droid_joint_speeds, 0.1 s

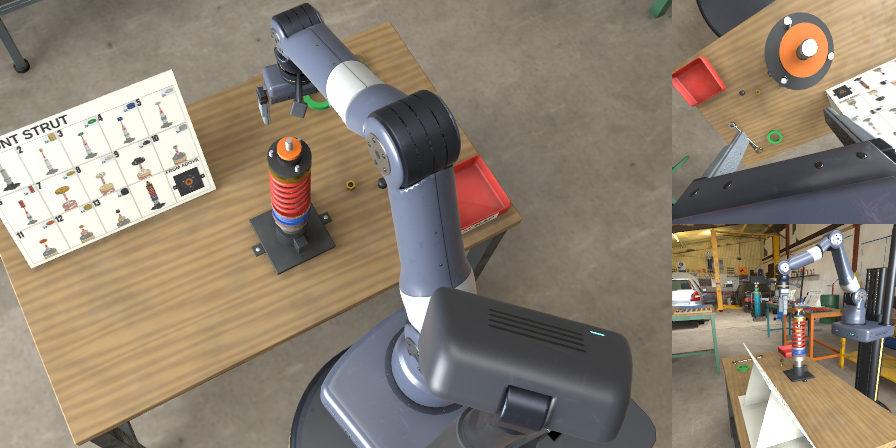R joints 11 36 76 0 68 10, 545 -96 375, 1 -1 -100, 37 93 0, 110. Torso joints 541. Base. Camera -39 360 1584, 28 -28 -92, -64 -77 4

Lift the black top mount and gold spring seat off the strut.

[-0.31, -0.46, 0.47, 0.02, 0.01, 0.54, 0.00, 0.000, 0.000, 0.000, 0.00]
